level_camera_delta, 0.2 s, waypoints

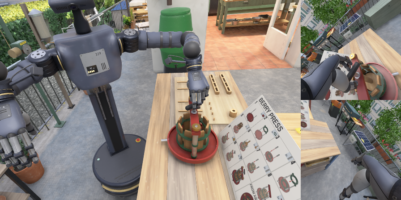R -368 358 314, 0 100 0, 48 0 -88, 96, tips 15 -12 123, 21 106 124, 4 106 125, -13 107 122, -28 104 102. L 141 467 586, 2 100 -2, -6 2 100, 47, tips 15 -19 124, 23 -90 125, 6 -72 126, -10 -40 66, -21 -39 60. Base. Camera 745, -6 59 80, 100 10 0

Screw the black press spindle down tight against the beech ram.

R500501500t500500500 L500500496499485500499t499498500i500505500m500501500r500500499l499500500 B500500500
